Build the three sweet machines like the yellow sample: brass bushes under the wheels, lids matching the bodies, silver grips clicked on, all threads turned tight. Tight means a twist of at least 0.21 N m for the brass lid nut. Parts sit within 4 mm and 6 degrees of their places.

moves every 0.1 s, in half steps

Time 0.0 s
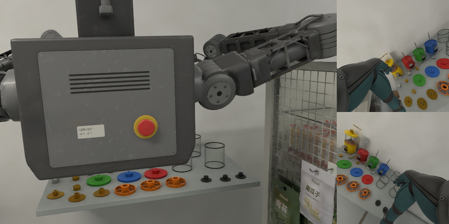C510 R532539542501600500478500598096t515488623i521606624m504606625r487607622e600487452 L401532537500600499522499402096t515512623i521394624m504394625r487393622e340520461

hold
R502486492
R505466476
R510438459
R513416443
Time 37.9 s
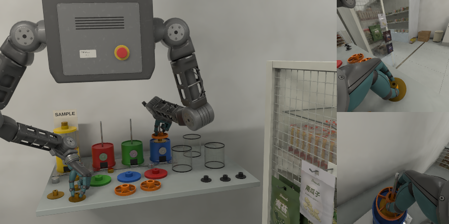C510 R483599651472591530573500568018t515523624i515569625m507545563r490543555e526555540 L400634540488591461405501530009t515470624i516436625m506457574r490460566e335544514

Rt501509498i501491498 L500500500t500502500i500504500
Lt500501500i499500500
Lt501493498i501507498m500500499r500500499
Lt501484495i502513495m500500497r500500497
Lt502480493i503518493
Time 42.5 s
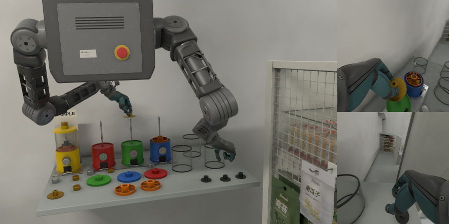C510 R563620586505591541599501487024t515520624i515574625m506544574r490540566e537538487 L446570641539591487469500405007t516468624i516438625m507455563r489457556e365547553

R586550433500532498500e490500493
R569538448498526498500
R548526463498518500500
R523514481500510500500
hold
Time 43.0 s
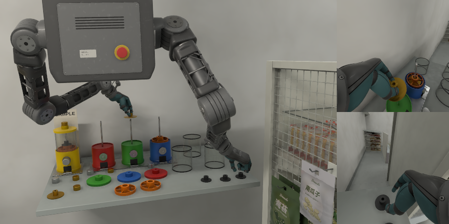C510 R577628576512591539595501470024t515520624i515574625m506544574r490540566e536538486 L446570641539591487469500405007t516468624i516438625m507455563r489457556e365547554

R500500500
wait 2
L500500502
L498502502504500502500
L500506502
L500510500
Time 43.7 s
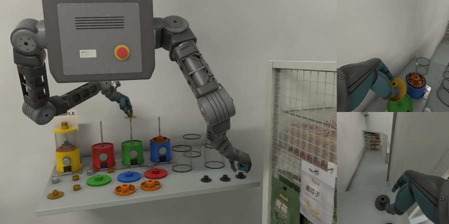C510 R577628576512591539595500470024t515520624i515574625m506544574r490540566e535538486 L446571641538592489469501405007t516468624i516438625m507455563r489457556e365547554

L500510502
L500510502e490496503
L500510500e488496505
L498512500e492498502
L500510500e498500498
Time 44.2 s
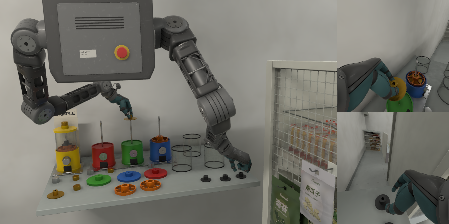C510 R576628576512591539595500470024t515520624i515574625m506544574r490540566e535538486 L446574642538592489469501405007t516468624i516438625m507455563r489457556e364546554

L502510500
L500510500
L500510500
L500510500
L500510500t501482494
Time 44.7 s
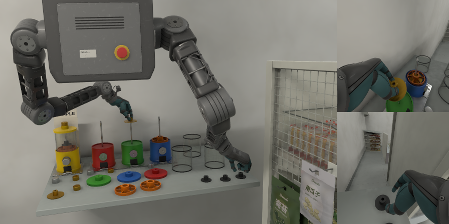C510 R577628576512591539595500470024t515520624i515574625m506544574r490540566e535538486 L446576642538592489469501405007t516468624i516438625m507455563r489457556e364547553

L500508500
hold
hold
hold
R503506514 L500526500
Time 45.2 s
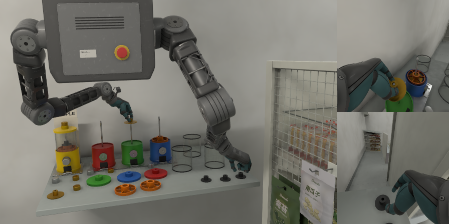C510 R577628576512591539595500470024t515520624i515574625m506544574r490540566e535538486 L446578642538592489469501405006t515468624i516438625m507455563r489457556e364547553

R504512528 L500554500
R508520534t500505499i500494499m500500499r500500499 L500580500
R508524529t500504500i500495500m500500501r500501500 L500586502
R505526516i500495500m500500501 L498592500
R502524506t500502501i500496501m500500501r500500501 L500588500t503483494
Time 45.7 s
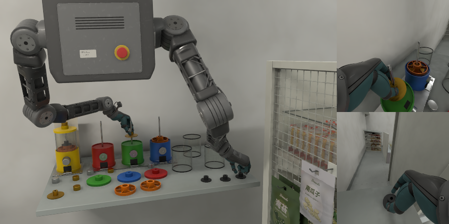C510 R578633582512591539595500470017t515524624i515569625m506543575r490541566e535543493 L446599642538592489469501405006t515468624i516438625m507455563r489457556e367549551

R500516500t500503500i500495500e504502508 L500572500
R500506500t500504500i500494500 L500554500t503487496i502513495
Rt500504500i501493500 L500528500t501496499i501505499
Rt500504500 L500510500t500501500i500499500
Rt500504500i501494500 Lt499503500i500497500
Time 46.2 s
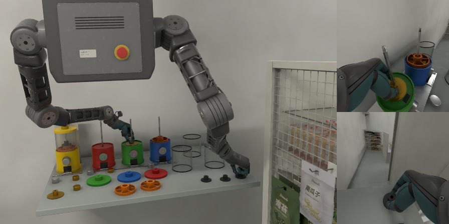C510 R578635582512591539595500470010t515528624i516562626m506543575r490540567e536543494 L446608642538592489469502405009t516470624i516437625m507455563r489457556e369549550

Rt500503499i500495498m500500499r500500499 Lt499505500i500495500
Rt500511497i501488496m500500497r500500497 Lt499508500i499492500m500501505r500502504
Rt501518494i503482492 Lm500502507r501503506
Rt501521494i503481493m500500497r500500497 Lm500501509r501503507
Rt502520494i503481493m500500497r500500497 Lr501501506
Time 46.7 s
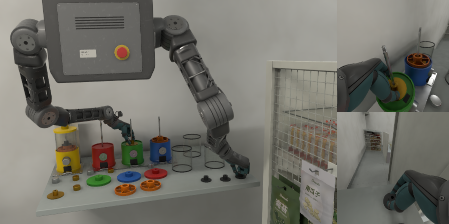C510 R578635582512591539595500470007t515529624i516559625m506544571r490540563e536543494 L446608642538592489469501405020t515478624i515428625m507457571r490461562e369549550

Rt502520494m500500497r500500497 Lm500499504
Rt502517495i503484494m500500497r500500497 Lr500499503
Rt502511497i502490496m500500497r500500497
Rt501509498i501492497m500500497
Rm500500497r500501497 Lm500500501
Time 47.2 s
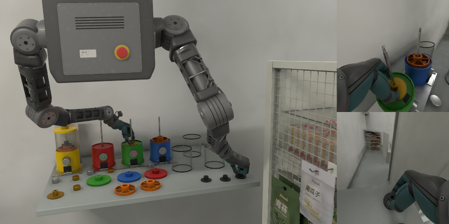C510 R578635582512591539595500470008t515529624i516560625m506544567r490540559e536543494 L446608642538592489469501405021t515478624i515428625m507456574r490460566e369549550

Rm500500497
Rm500500497
R500486500r500501499 L494486502
R498458500 L486464505
R485432509500496500500 L466446500500496500500t501502500i500499500
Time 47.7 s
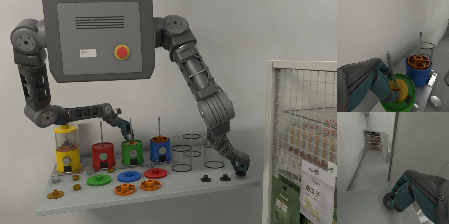C510 R578629582512591539595500470008t515529624i516560625m506544563r490542556e536542493 L444603642538592489469502405021t515478624i515428625m507456574r490460566e368549550

R465416526500490500500m500501499r500501499e513480477 L441440489500488500500
R440412543500484500500e515484487 L432460454500476500500i500499500
R423414554500480500500t501510497i501490497e512492499 L447490411500460500500
R417418560500478500500t502512497i502488497e510500509 L469516376498450500500
R417418560500478500500t502514496i503486496e509508519 L477524365498446498500
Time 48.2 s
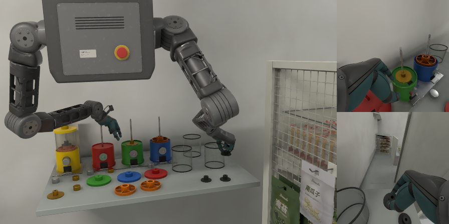C510 R561608594506591540599500485008t515529624i516560626m507545563r490543555e539539490 L432598624540592500499501400024t515480624i515427625m507456574r490460566e359554529

R416418562500478500500t502516495i503484494e509512527 L473524368500446498500
R414418563500478502500t502518494i503482493e508514534 L469526370500446500500
R414418561500478502500t501515496i501485495e508518544 L465528370500444500500
R416418562500478500500t501508498i500492497e505522552 L459530374500444500500e559462339
R416420562500478500500e503526560 L449534379498444500500e536452364
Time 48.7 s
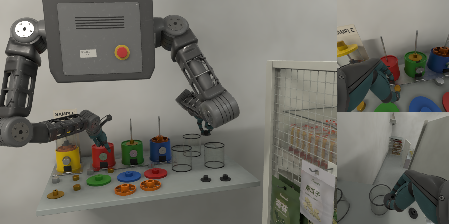C510 R540587610498592540600500504007t516530624i516560626m507545562r490543555e541543499 L422604593536591519545501411024t516480624i515427625m507456574r490460566e370552486

R414420563500478500500e498528570 L440536385498444500500e526444385
R412422565500478502500e494530580 L434538392500444500500e511446406
R410428565500478500500 L430540394500444500500e514446419
R406440569500476500500 L421542402500446500500e499454438
R400456573500476500500 L417544407498446500500e497458452
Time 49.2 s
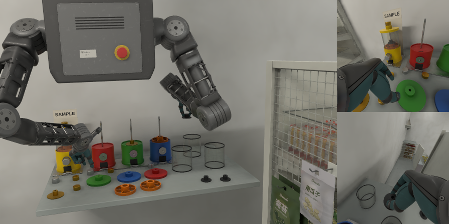C510 R517569626490592539597500524008t516529624i516560625m507545562r490543555e539550520 L403614568524591534581500442024t516480624i515427625m507456574r490460566e373539463

R396474576500478502500t501510498i502490497 L413544411498446500500e502464460
R392488578502478502500t500508498i501491498 L413544413500446498500e514466463
R396502576502478502500t501510497i502490497 L415544413500446498500e495474476
R398510572500478500500t501512497i502488496 L416540417500448500500e491480483
R412516563500482502500t501513496i502486495 L428534430498456502500
